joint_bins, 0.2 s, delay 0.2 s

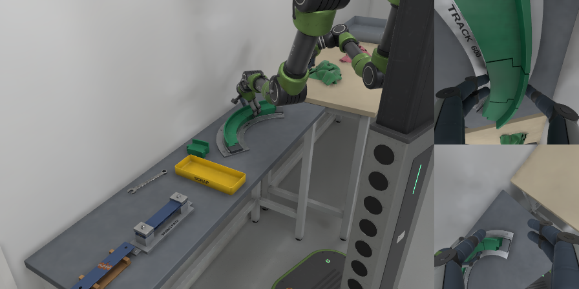R joints 30 2 102 66 -80 80, 580 -327 202, 59 13 -80, -35 -85 -40, 70, tips 0 -44 146, 12 43 146, -12 43 146. L joints -26 19 61 -4 -28 -150, 620 -74 47, 12 -35 -93, 99 -7 15, 55, tips 0 36 145, 12 -37 147, -12 -36 147. Torso joints 789. Base. Camera -567 1112 880, 66 -55 -52, -65 -76 -3

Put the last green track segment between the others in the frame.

128 128 128 128 128 128 142 128 128 128 128 128 128 128 128 128 118 104 169 106 134 127 142 128 127 129 128 128 128 128 128 128 128 128 128 128
